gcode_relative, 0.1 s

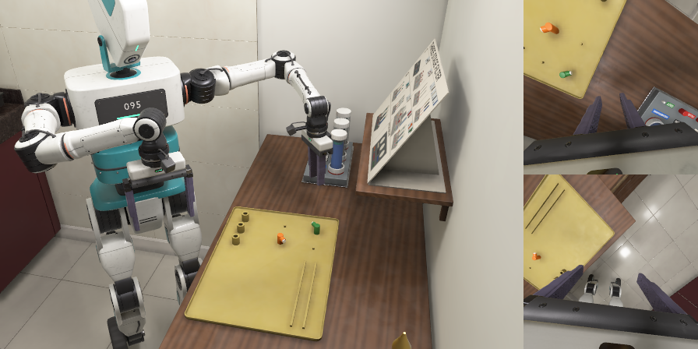R 508 -15 252, 0 0 -100, 0 -100 0, 128. L 324 533 119, 0 5 -100, -100 3 0, 43. Base. Camera 1507 -177 985, -78 34 -53, 40 91 -1

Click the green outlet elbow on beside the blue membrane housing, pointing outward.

T2 G91 G1 X20.9 Y-11.8 Z-1.5 A0.3 B-0.2 C1.0 S42.9
